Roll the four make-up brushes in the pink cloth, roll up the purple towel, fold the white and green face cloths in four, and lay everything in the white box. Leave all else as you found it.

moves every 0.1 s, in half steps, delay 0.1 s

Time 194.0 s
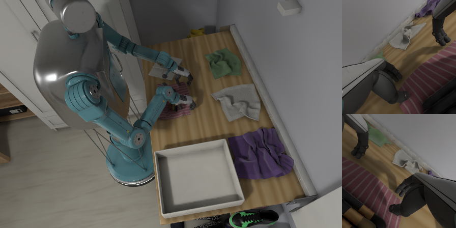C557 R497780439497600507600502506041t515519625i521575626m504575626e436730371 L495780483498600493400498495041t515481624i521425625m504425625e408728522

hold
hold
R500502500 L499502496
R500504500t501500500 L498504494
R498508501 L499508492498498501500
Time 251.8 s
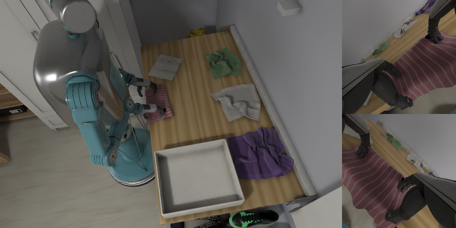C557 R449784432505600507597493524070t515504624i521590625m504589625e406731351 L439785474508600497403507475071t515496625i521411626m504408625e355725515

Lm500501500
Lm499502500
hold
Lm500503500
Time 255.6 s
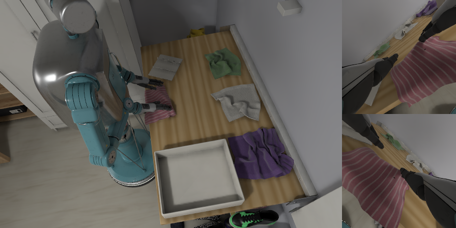C557 R445782428505600506597494524030t555604575i527644597m504653602e403731348 L434779469507600496403506475030t556397575i527357597m504346602e351725512

B459472500
B454469500
B455469500
B461473501
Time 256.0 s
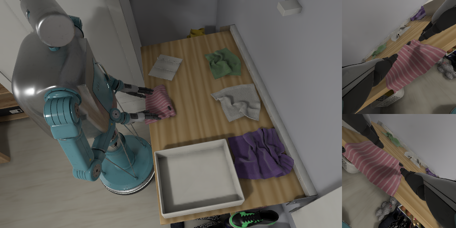C557 R427782411505600507597493524030t555604575i527644597m504653602e386731332 L417779452507600496403506475029t555396575i527357597m504346602e335725496

B470480501
B482488500
hold
hold
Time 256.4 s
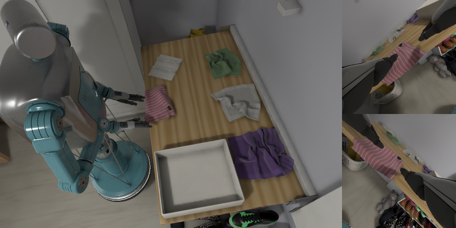C557 R421782405505600507597493524030t555604575i527644597m504653602e379731324 L411778446508600497403506475029t555396575i527357597m504346602e327725489

hold
hold
hold
hold
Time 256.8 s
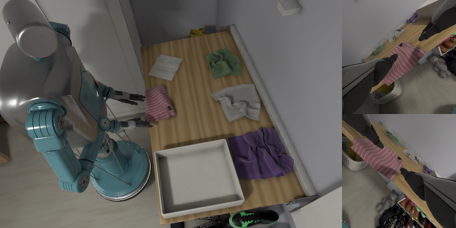C557 R422782406505600507597494524030t555604575i527644597m504653602e379731324 L412779447507600496403506475029t555396575i527357597m504346602e327725489

hold
R503500497501500496500 L513496502501500496500
R504498492503498490500 L527494503501498491500
R507496485503498486500 L544492505501498485500
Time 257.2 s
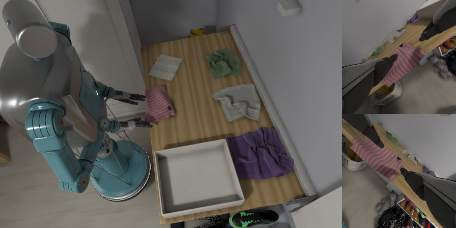C557 R423781405508599508596490524030t555604575i527644597m504653602e379731323 L414778447510599497404509475029t555396575i527357597m504346602e328726489

R512494481504498482500 L556492508501498480500
R516492479504496482500 L562494507503498478500
R518492479505496483500 L562498507503496478500
R520488478503498486500 L560502506501498480500e529514492
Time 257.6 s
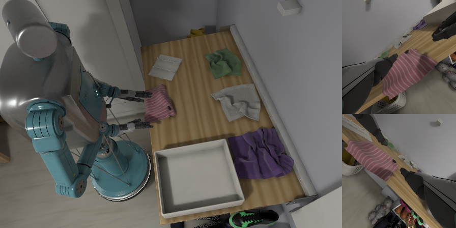C557 R426780401520597511594478526030t555604575i527644597m504653602e378729317 L427777449525597499407523473029t555396575i527357597m504346602e333728486

R522484479504498488500 L560504506501498480500e532514495
R524476479504498488500 L560510508501498478500
R528470477502498489500 L560516506499498479500
R528466477503498490500 L558522507500498481500
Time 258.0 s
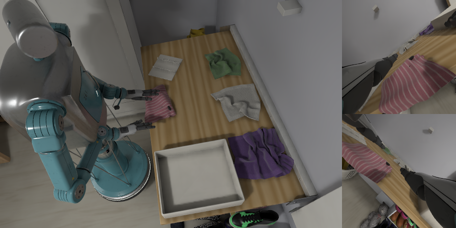C557 R431775396528595514591469527030t555604575i527644597m504653602e380726312 L440779451538592500411537472029t555396575i527357597m504346602e339731484

R531462478504500492500 L558526507501498480500
R534456477502500493500 L558532507501498480500
R534454477502498493500e528480471 L555536506500498481500
R529460481 L544532505499498485500e540508486
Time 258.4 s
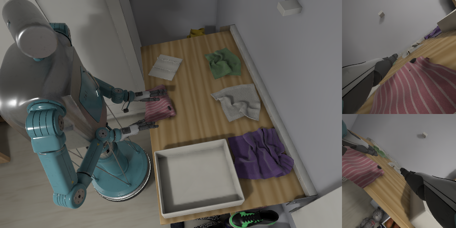C557 R439765391533593516589463527030t555604575i527644597m504653602e384722306 L454786452552586501418550471029t555396575i527357597m504346602e347734478

R522470486 L531524504499498490500e537504502
R511482494499500498500 L518512502
R504494499
R500500500 L500500500
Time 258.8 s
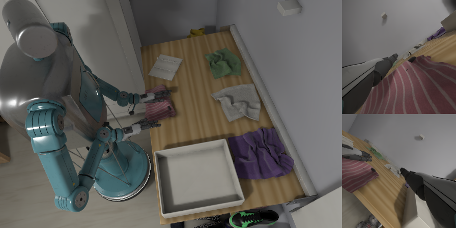C557 R441762390534593516589463527030t555604575i527644597m504653602e386720304 L457788453554584501420552470029t555396575i527357597m504346602e352735479

hold
hold
L498510501
L498520501
L500526500502500499500
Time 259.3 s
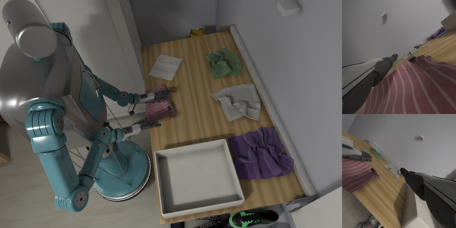C557 R441762390534593516589462527030t555604575i527644597m504653602e386720304 L457790453554584501420552470029t555396575i527357597m504346602e352735478

L500524500
L500514500
hold
hold
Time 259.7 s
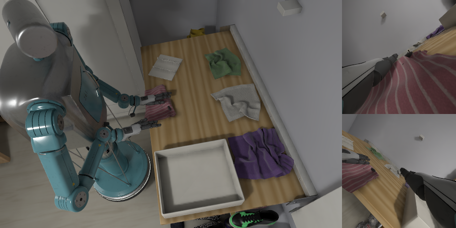C557 R441762390534593516589463527030t555604575i527644597m504653602e386720304 L457793453555584502420553470029t555396575i527357597m504346602e354735478

hold
L500502500
hold
L500502500
L502502499
L502504499
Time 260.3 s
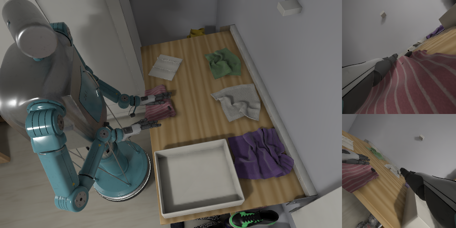C557 R441762390534593516589463527030t555604575i527644597m504653602e386720304 L457794453555584502420553470029t555396575i527357597m504346602e354735477

hold
L499502498
L499502498
L500504500
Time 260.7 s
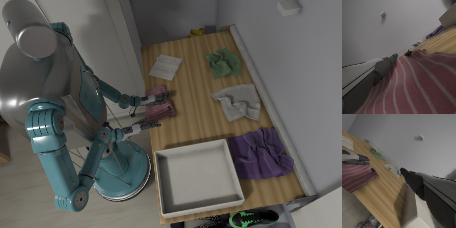C557 R441762390534593516589463527030t555604575i527644597m504653602e386720304 L457794453555584502420553470029t555396575i527357597m504346602e354735477

L500504500
hold
L500502500
L505502502
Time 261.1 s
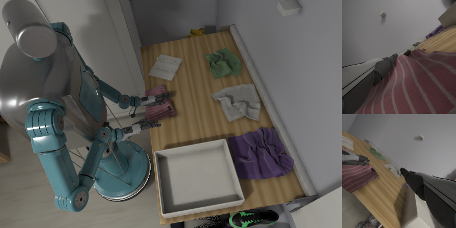C557 R441762390534593516589463527030t555604575i527644597m504653602e386720304 L457795453555584502420553470029t555396575i527357597m504346602e355735477

L511504502
L513504502
L514502503
L514502503
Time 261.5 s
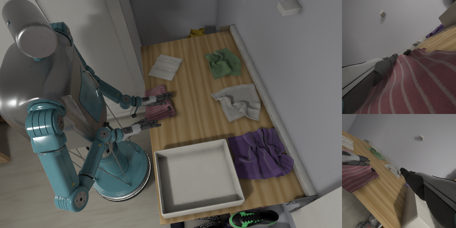C557 R441762390534593516589463527030t555604575i527644597m504653602e386720304 L459796453555584502420553470029t555396575i527357597m504346602e357735477

L514502503
L514504503
L514504503
L512502504
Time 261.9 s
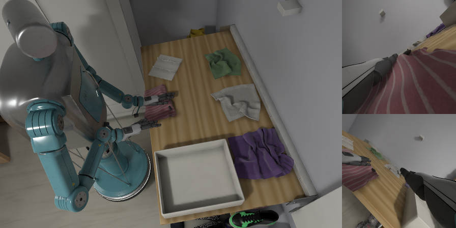C557 R441762390534593516589463527030t555604575i527644597m504653602e386720304 L463796454555584502420553470029t555396575i527357597m504346602e360735476

L512502504
L514502503
L513504502
L513504502
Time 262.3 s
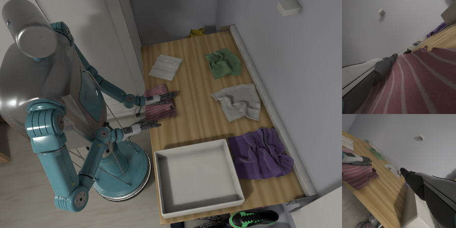C557 R441762390534593516589462527030t555604575i527644597m504653602e386720304 L465796455555584502421553470029t555396574i527357597m504346602e362735476

L511502502
L514502503
L514502503
L514500503
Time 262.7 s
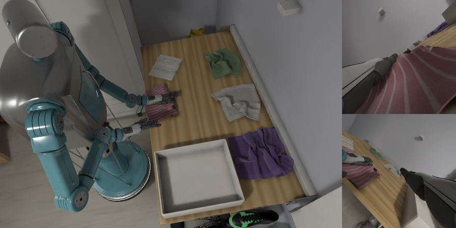C557 R441762390534593516589463527030t555604575i527644597m504653602e386720304 L468797455555584501421553470029t555396574i527357597m504346602e365735476

L512500504
L514502503t501501501
L514502503
L514502503
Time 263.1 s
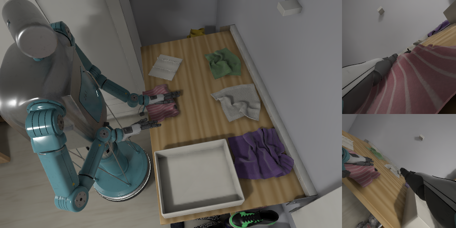C557 R441762390534593516589463527030t555604575i527644597m504653602e386720304 L471797456555584502420553470029t556396574i527357597m504346602e367735476

L512500504
L514502503
L514502503t499500500
L513502502
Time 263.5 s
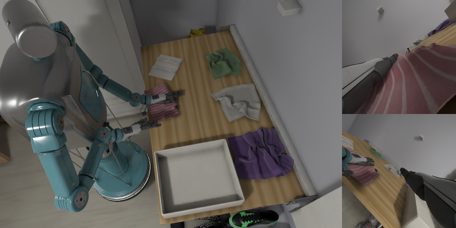C557 R441762390534593516589462527030t555604575i527644597m504653602e386720304 L473797457555584502420553470030t556397575i527357597m504346602e370735475

L511504502
L514504503t499499499
L514504503t500499499
L512504504
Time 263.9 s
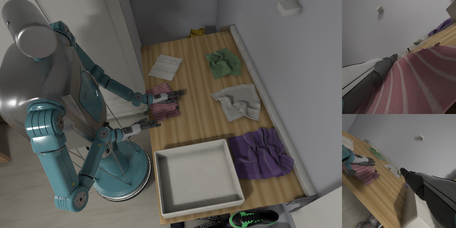C557 R441762390534593516589462527030t555604575i527644597m504653602e386720304 L477797457555584501420552470029t555396574i527357597m504346602e373734475

L510502505t501500500
hold
L503500501
Lt501501501
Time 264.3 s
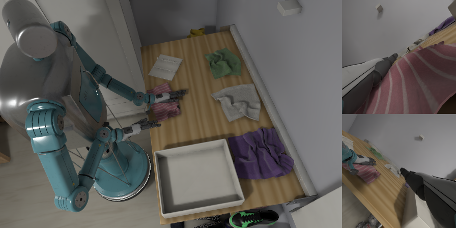C557 R441762390534593516589463527030t555604575i527644597m504653602e386720304 L478797458554584501420552470029t556396574i527357597m504346602e374734475

hold
hold
L500488500
L500476500
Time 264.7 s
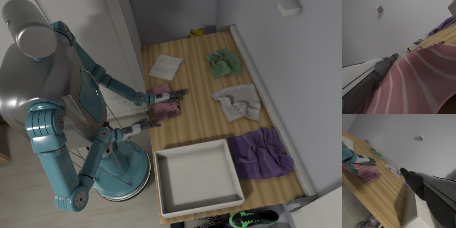C557 R441762390534593516589463527030t555604575i527644597m504653602e386720304 L478797458555584502420552470030t557397575i527357597m504346602e373734475

L498462501t499499500
L496458499
L490462497t500500499
L486470497498502501500t499499500
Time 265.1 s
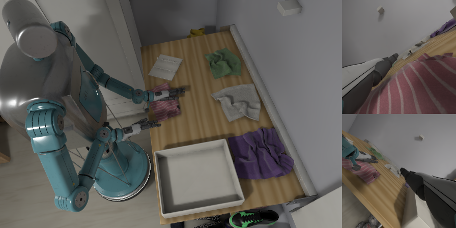C557 R441762390534593516589463527030t555604575i527644597m504653602e386720304 L477788458555584501420552470030t556396574i527357597m504346602e369735476

L475476496e476500521
L466478493499500503500e472498523
L456482490499500504500t501500500e464500517
L449484488499500504500t500501500e456500514
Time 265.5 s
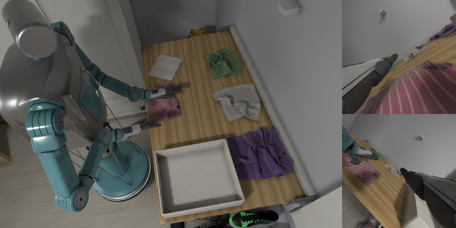C557 R441762390534593516589463527030t555604575i527644597m504653602e386720304 L472784456553585500419551470029t556396574i527357597m504346602e362735480

L440488487499500504500t500501500
L438490486498502505500t499500500
L445494488498502505500t498499500
L459496491
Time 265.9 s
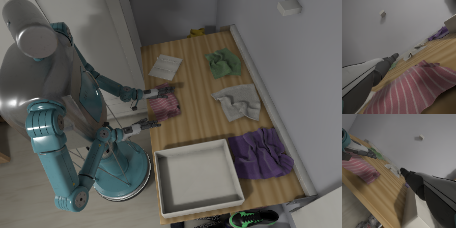C557 R441762390534593516589463527030t555604575i527644597m504653602e386720304 L458782453550587499417547470030t557397574i527357597m504346602e352734482

L477500495
Lt501500500
Lt501500500
Lt499500500
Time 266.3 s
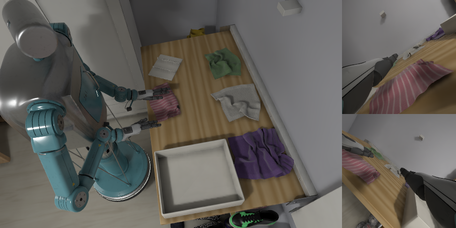C557 R441762390534593516589463527030t555604575i527644597m504653602e386720304 L455782453550587499417547470030t556396574i527357597m504346602e349734482

Lt499500500
R499502504501500502500 L494496500499500504500t499500500
R499506515499500504500 L481490500501500508500
R500510530497500510500 L464484500501500515500
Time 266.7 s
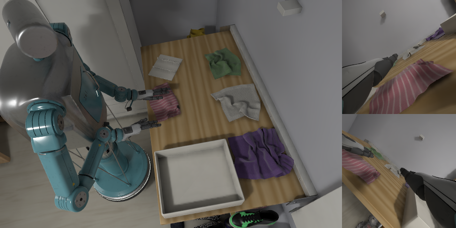C557 R441763391533593516589464527030t555604575i527644597m504653602e386721305 L453781453547588499416545470030t555396574i527357597m504346602e348733483

R500512542497500514500 L451476500499502520500e478488527
R500514549497500516500 L442470499500502523500e476486534
R499516551497498516500 L438470499501502525500
R499518551495498517500 L438470499499502526500
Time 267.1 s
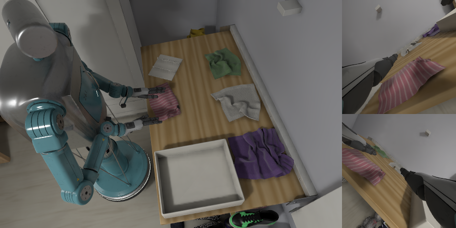C557 R441765400524596514592473528030t555604575i527644597m504653602e389727315 L443776453535594498410533471030t555396574i527357597m504346602e343731489

R499518551495498517500 L438470499499500526500
R500514547497500516500 L445474501500500523500
R500512536498500511500 L458480500500500519500
R499508522498500507500 L475486501500500513500
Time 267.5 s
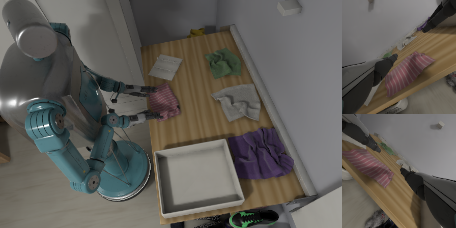C557 R440769410513598511594484529030t555604575i527644597m504653602e392731326 L430770452519598497406517471030t555396574i527357597m504346602e339729491

R499504509 L489494500
hold
hold
hold
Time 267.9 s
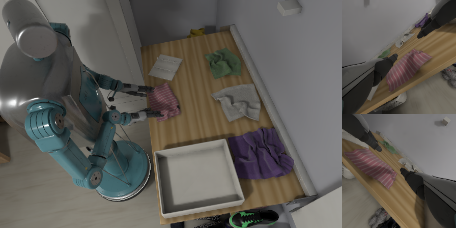C557 R440770411511599511595486530030t555604575i527644597m504653602e392732328 L428769452515599497405513471030t555396574i527357597m504346602e339729491

Lt503502501i500501502m500501501
Lt519519512i498509510m500507507
Lt522548530i496522520m500521516
Lt501576545i495532523m500535520
Lt457591540i496524515m500536515
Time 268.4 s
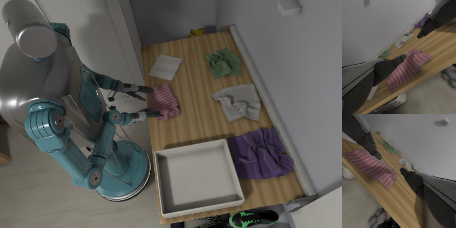C557 R440770411511599511595486530030t555604575i527644597m504653602e392732328 L428769452515599497405513471050t577437601i523376615m504366617e339729491

Lt445573523i498518509m500524509
Lt457543506m500514503
Lt480521497
Lt489509498
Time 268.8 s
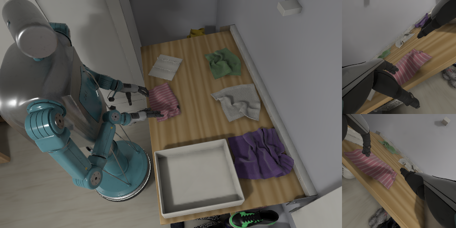C557 R440770411511599511595486530030t555604575i527644597m504653602e392732328 L428769452515599497405513471096t522508625i521394624m504393625e339729491

Lt493504498
hold
Rt503498501i500498502 Lt498500500
Rt519481511i498490510m500494506
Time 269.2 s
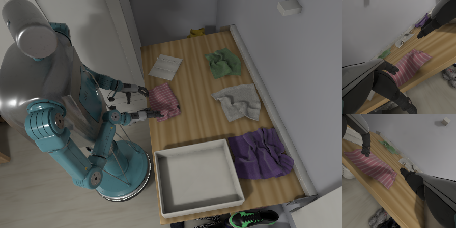C557 R440770411511599511595486530030t556603575i527643597m504653602e392732328 L428769452515599497405513471096t516512623i521394624m504394625e339729491

Rt522453530i496479519m500481515
Rt501424544i495471522m500467519
Rt457409541i496472518m500465516
Rt445426523m500475509
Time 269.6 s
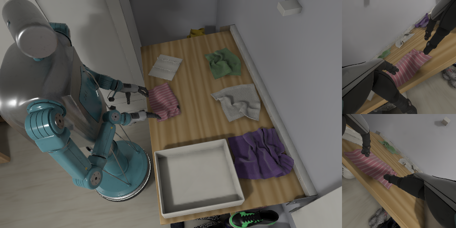C557 R440770411511599511595486530080t552519624i521611622m504617623e392732328 L428769452515599497405513471096t515512623i521394624m504394625e339729491

Rt457457505m500485503
Rt480479497i500497501
Rt491491497m500496500
Rt493496498
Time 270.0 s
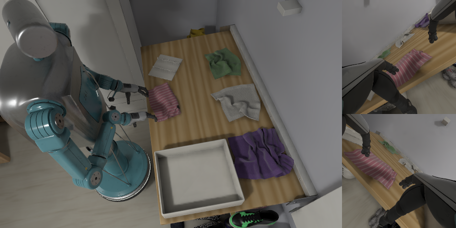C557 R440770411511599511595486530096t521489624i521606624m504607625e392732328 L428769452515599497405513471096t515512623i521394624m504394625e339729491

Rt495499499
hold
B501501500
B508507500
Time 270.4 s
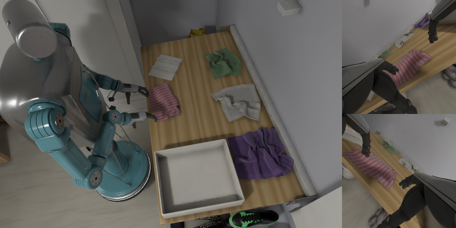C557 R440769411511599511595486530096t516488623i521606624m504606625e393732328 L428769452515599497405513471096t515512623i521394624m504394625e339729491

B519518500
B529528500
B535534500
B535534500
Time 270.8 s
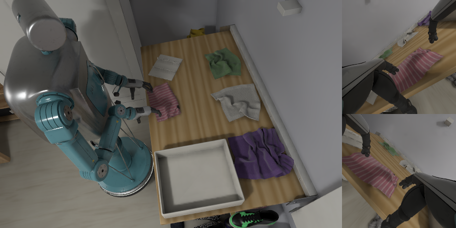C557 R451770426511599511595486530096t516488623i521606624m504606625e402732340 L439769467515599497405513471096t515512623i521394624m504394625e348729504

B530529500
R499498498 B520519500
hold
hold
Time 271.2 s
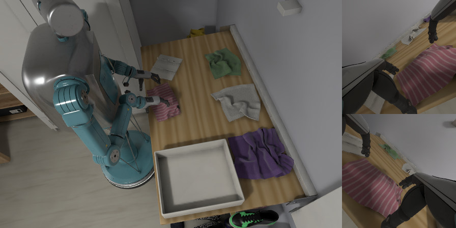C557 R457770435511599510595487530096t516488623i521606624m504606625e409732351 L445770476514599497405513471096t515512623i521394624m504394625e356729514

hold
hold
L501502504
hold
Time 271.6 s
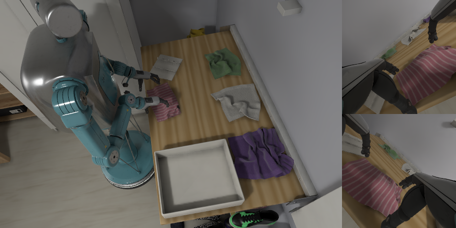C557 R457769434511599511595486530096t516488623i521606624m504606625e409732350 L444769475515599497405513471096t515512623i521394624m504394625e355729514

hold
hold
hold
hold
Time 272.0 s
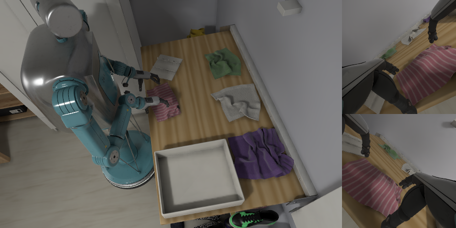C557 R456769434511599511595486530096t516488623i521606624m504606625e409732350 L444769475515599497405513471096t515512623i521394624m504394625e355729514

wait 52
Rt500502501i500498501m500498500 Lt500498501i500502501m500503500
R502500499499500503500t500506502i500493501m500497500 L500500500501500502500t500493502i500506502m500502500
R501500497m500494500 L499500498499500503500t500497501i500504501
R503500497499500503500t500508501i500493500m500494500 L499500498499500503500t500494501i500504500m500506500
R503502497499500503500i500495500m500494500 L499502498499500504500t500495500m500510500
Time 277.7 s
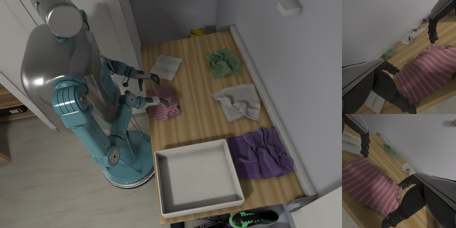C557 R457769434510599510595487530092t516493624i521599625m504602625e409732350 L444769475514599497405512471095t515508624i521401626m504396625e355729514

R503502497499500503500t500505500i500494500m500494500 Lt500493500i500502499m500507500
R501502497497500503500t499504500i500494500m500494500 L499504498499500503500t500496500i500504499m500505500
R501502497t500504500i500494500m500493500 L499504498499500503500t500495500i500503498m500505500
R502504499499500503500t500504500i500494500 Lt500496500m500505500
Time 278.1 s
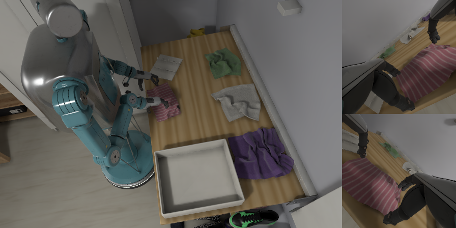C557 R457770433508599509595490530077t515500625i521591625m504593625e410732351 L444770474511599496405510471078t515501625i521409627m504406625e356729513

R503506497499500504500t500506500i500494500m500495500 L501502497501500504500t500494500i500504499m500507500
Rt500504500i500494500m500495500 L501504497t500491500i500508500
R503504497499498503500t500506500i500494500m500493500 L499506498499502503500t500494500i500506500m500507500
R502506499t500509500i500495500 L497506499499502503500t500491500
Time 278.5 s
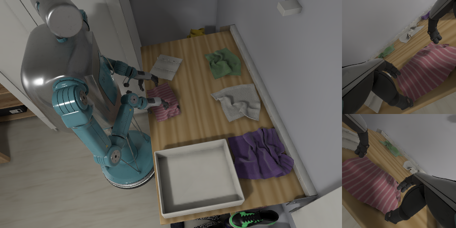C557 R457771432505600508595492530065t515506625i521583625m504587625e411731350 L444771474509600496404508472063t515492625i521415626m504413625e357730513

R502506499499500503500t500506500i500495500m500495500 L500506500t500495500i500503500m500507500
R502506499i500495500m500495500 L502506499499500503500t500497500i500504500
R502506499t500503500i500495500m500495500 L500506500t500497500i500507500m500505500
R501506497499500503500t500504500i500496500m500495500 L499506498501500502500t500497500i500504500m500505500
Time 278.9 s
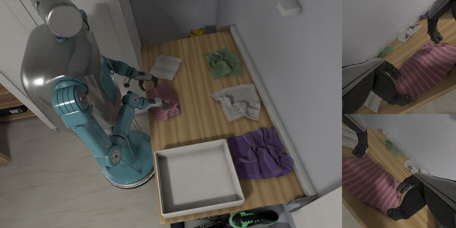C557 R458772432504600508595494530052t515512625i521577625m504580625e411731351 L444772474507600496404506472053t515487625i521419626m504420625e357730513

R501508497t500506500i500496500m500495500 L499508498501500502500t500497500i500505500m500505500
R501508497t500504500i500497500m500495500 L499508498t500496500i500506500m500505500
R500508500t500504500i500496500m500495500 L500508500499500503500t500496500m500505500
R500508500498500501500t500504500m500495500 L500508500t500496500i500505500m500505500
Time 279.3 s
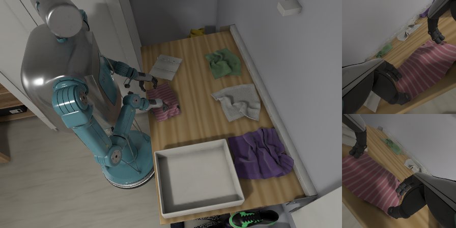C557 R458773432503600507595495531043t515517625i521574625m504575625e411731351 L444774474506600496404505472044t515484625i521425626m504425625e358730512

R500510500t500504500i500497500m500495500 L500510500t500496500i500504500m500504500
R502510499t500505500m500497500 L500510500t500495500m500503500
R501510497501500502500t500505500i500498500m500498500 L499510498t500495500i500503500m500502500
R501510497t500507499i500496500m500498500 L499510498501500502500t500496499i500504499
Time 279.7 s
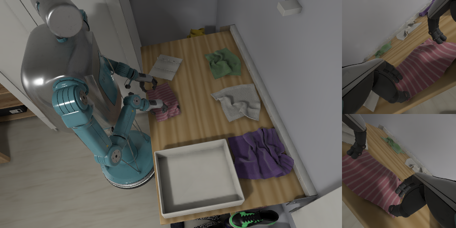C557 R458776432502600506595496531033t515522625i521570625m504570625e411731351 L444776473506600496404504472033t516478625i521430626m504430625e358730512

R500510500t500502500i500499500 L500510500t500491498i500508498m500504499
R500510500t500503499i500499500 L500510500t500499500i500501500m500501500
R500510500t500499500 L500512500t500496500i500502500m500501500
R500512500 L500512500t500502501i500496501m500499500
